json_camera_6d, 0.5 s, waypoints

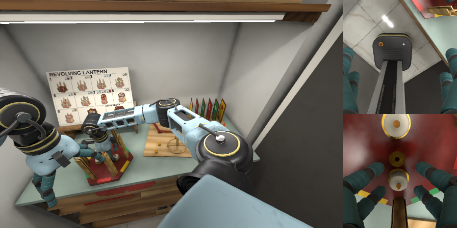R -310 207 632, 0 76 65, -19 -64 75, 39, tips 19 -27 131, 19 28 131, -19 28 131, -19 -27 131. L -263 165 340, 0 78 63, 50 -55 67, 112, tips 19 66 131, 19 -66 131, -19 -66 131, -19 66 131. Base. Head -60 39. Camera 1428, 0 -77 -63
{"right": {"position": [-0.310, 0.207, 0.632], "rotation": [-0.982, 0.121, -0.145, -0.189, -0.639, 0.746], "gripper": 0.039, "thumb": [0.019, -0.027, 0.131], "index": [0.019, 0.028, 0.131], "middle": [-0.019, 0.028, 0.131], "ring": [-0.019, -0.027, 0.131]}, "left": {"position": [-0.263, 0.165, 0.340], "rotation": [-0.864, -0.319, 0.389, 0.503, -0.545, 0.670], "gripper": 0.112, "thumb": [0.019, 0.066, 0.131], "index": [0.019, -0.066, 0.131], "middle": [-0.019, -0.066, 0.131], "ring": [-0.019, 0.066, 0.131]}, "base": [0.000, 0.000, 0.000], "head": [-1.043, 0.684]}

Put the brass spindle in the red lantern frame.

{"right": {"position": [-0.283, 0.083, 0.566], "rotation": [-0.999, 0.026, -0.023, -0.035, -0.647, 0.762], "gripper": 0.023, "thumb": [0.019, -0.019, 0.131], "index": [0.019, 0.020, 0.131], "middle": [-0.019, 0.019, 0.131], "ring": [-0.019, -0.019, 0.130]}, "left": {"position": [-0.262, 0.165, 0.340], "rotation": [-0.864, -0.319, 0.389, 0.503, -0.546, 0.670], "gripper": 0.112, "thumb": [0.019, 0.066, 0.131], "index": [0.019, -0.066, 0.131], "middle": [-0.019, -0.066, 0.131], "ring": [-0.019, 0.066, 0.131]}, "base": [0.000, 0.000, 0.000], "head": [-1.041, 0.685]}
